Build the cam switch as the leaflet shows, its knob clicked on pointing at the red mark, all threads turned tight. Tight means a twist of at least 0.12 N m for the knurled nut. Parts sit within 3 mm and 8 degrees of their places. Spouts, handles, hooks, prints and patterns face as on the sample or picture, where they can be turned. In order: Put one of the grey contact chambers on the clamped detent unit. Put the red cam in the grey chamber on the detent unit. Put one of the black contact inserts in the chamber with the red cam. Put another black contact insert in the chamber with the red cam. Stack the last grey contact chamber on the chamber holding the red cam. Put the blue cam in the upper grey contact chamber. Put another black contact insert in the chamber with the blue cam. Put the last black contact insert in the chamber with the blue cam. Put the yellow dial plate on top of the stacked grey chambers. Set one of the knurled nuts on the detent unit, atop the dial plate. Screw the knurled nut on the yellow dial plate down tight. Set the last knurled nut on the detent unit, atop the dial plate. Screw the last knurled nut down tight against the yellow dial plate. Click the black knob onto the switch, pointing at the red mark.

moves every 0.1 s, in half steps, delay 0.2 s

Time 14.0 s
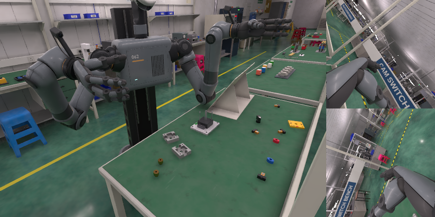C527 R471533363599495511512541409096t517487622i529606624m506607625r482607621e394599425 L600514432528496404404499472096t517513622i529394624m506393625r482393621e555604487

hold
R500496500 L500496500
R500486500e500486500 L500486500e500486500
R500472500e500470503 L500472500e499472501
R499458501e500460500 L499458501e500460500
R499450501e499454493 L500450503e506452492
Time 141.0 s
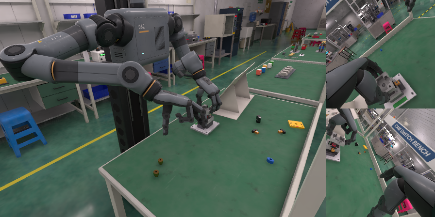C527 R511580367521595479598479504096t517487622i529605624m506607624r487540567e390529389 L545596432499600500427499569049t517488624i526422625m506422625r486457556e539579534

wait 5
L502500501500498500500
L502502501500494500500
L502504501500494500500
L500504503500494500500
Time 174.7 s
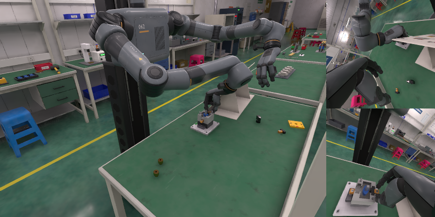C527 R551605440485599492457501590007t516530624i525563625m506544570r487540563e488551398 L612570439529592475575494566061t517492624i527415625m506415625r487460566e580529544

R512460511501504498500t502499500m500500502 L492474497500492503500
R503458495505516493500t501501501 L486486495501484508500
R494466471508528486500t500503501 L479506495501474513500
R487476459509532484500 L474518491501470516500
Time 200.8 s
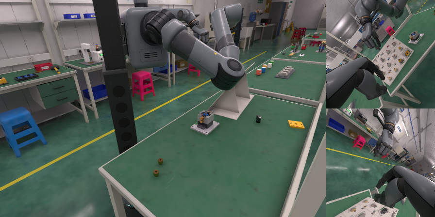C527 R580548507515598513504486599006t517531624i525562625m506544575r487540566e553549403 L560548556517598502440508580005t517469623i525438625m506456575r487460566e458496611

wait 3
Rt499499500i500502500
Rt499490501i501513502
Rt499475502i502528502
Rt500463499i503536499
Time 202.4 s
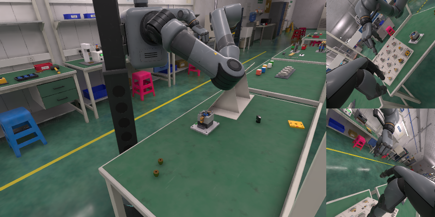C527 R580548507515598513504486599071t517487622i529606624m506544575r487540566e553549403 L560548556517598502440508580005t517469623i525438625m506456575r487460566e458496611

R549532443504510491500t500511500i499489492
R557536433504512488500t500511494i500494493
R557538433504512488500t500511490i500496493
R557540433502512489500t500508495i500498499
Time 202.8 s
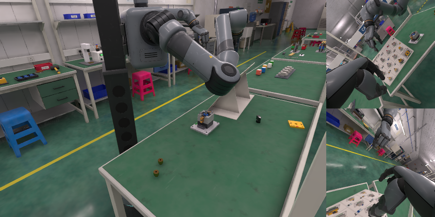C527 R589553496521597514509483598047t517501624i527585621m506544575r487540566e546551396 L560548556517598502440508580005t517469623i525438625m506456575r487460566e458496611

R557542433501512490500t500503503i500493497m500500498r500500498
R556544436502512492500t500499500i500499498m500500501r500500501
R557546437501512494500t500500498i500501500m500500501r500500501
R557548437500512496500t500503496i500500501m500500499r500500499
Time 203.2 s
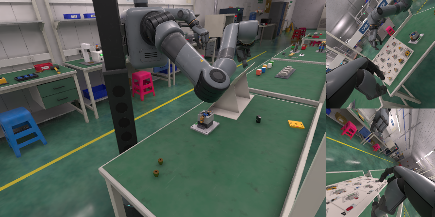C527 R602562481530594514516480597035t517510620i527580616m506544574r487540565e535553387 L560548556517598502440508580005t517469623i525438625m506456575r487460566e458496611

R556548436497512495500t500500496i500501500m500501500r500500501
R556548436497512495500t500500501i500497499m500500499r500500499
R556546438498512497500t500502501i500496498m500500497r500500498
R556546438498512497500t500499500i500501500m500500501r500500501
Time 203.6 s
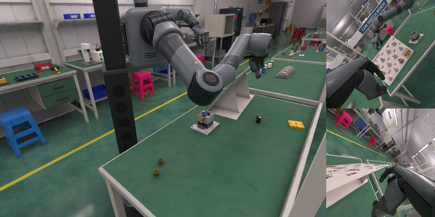C527 R613572469534593511523480595034t517511616i527581616m506544574r487540566e529554383 L560548556517598502440508580005t517469623i525438625m506456575r487460566e458496611

R556546436498512497500t500503498i500499500m500499500r500501500
R556548436497512499500t500498497i501504500m500500502r500500502
R556548438499512506500m500500501e513506513
R557550440497512514500
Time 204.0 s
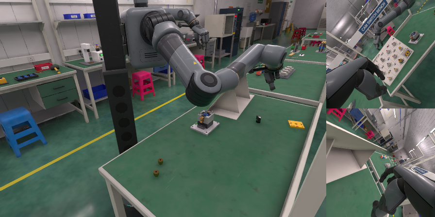C527 R627583453537593506532481593033t517512615i527580615m506543574r487541566e528554382 L560548556517598502440508580005t517469623i525438625m506456575r487460566e458496611

R559552441495510522500t500499499
R559552441497510528500
R559552441498512530500
R556552443498510530500
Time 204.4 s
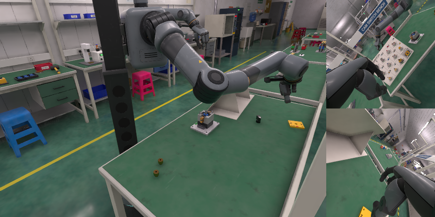C527 R640595439525597502542488590036t517510613i527582615m506544575r487540567e534553386 L560548556517598503440508580005t517469623i525438625m506456575r487460566e458496611

R551548446498510527500
R538544459498508520500
R519540478499504510500
R507528488500502504500
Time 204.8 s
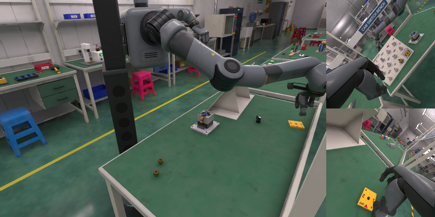C527 R649605428505600500549497587036t517510613i527582615m506544575r487540567e550548398 L560548556517598503440508580005t517469623i525438625m506456575r487460566e458496611

R501512494
R501502497
hold
hold
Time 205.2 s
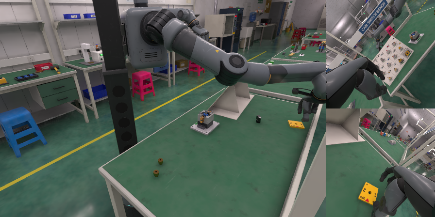C527 R652611425500600501551499586036t517510613i527582615m506544575r487540567e556546405 L560548556517598503440508580005t517469623i525438625m506456575r487460566e458496611

hold
R498514504
R494530509
R490536511
R492532510
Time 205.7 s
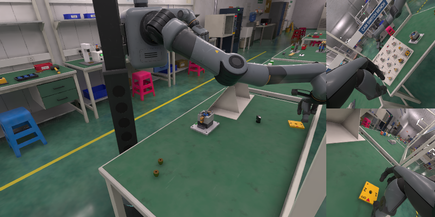C527 R651613426500600500551500586036t517510613i527582615m506544575r487540567e556546405 L560548556517598502440508580005t517469623i525438625m506456575r487460566e458496611

R496526505
R497522502
R498516501
R500510500
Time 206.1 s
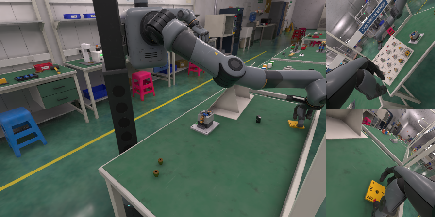C527 R650620427500600500551500586036t517510613i527582615m506544575r487540567e555549408 L560548556517598502440508580005t517469623i525438625m506456575r487460566e458496611

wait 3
R500502500t500502500i500499500
Rt500505500i500496500m500500499r500500499
R500504500t500508499i499493499m500500497r500500497
Rt500508499i499493498
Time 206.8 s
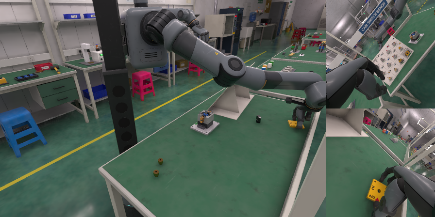C527 R650622427500600500551500586036t517510613i527582615m506544575r487540567e556549409 L560548556517598502440508580005t517469623i525438625m506456575r487460566e458496611

R500506500m500500497r500500497
Rm500500497r500500497
Ri500495499m500500497r500500497
Rm500500497r500500497
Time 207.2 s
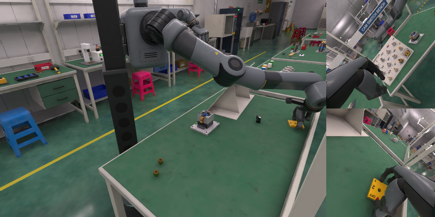C527 R650622427500600500551500586031t517513612i527579614m506544572r487540564e556549410 L560548556517598502440508580005t517469623i525438625m506456575r487460566e458496611

R501506502500500500500t501506499m500500497r500500497
hold
R500504500m500500497r500501497
hold
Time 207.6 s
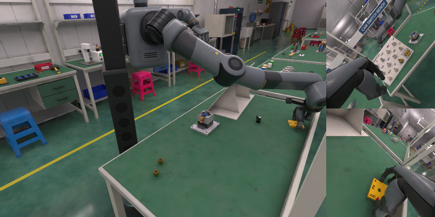C527 R650622427500600500551500586031t517513612i527579614m506544568r487540560e556549410 L560548556517598502440508580005t517469623i525438625m506456575r487460566e458496611

hold
R500504500i500495499m500501498r500501499
hold
Rt501505500r500502499
R500502500i500496499
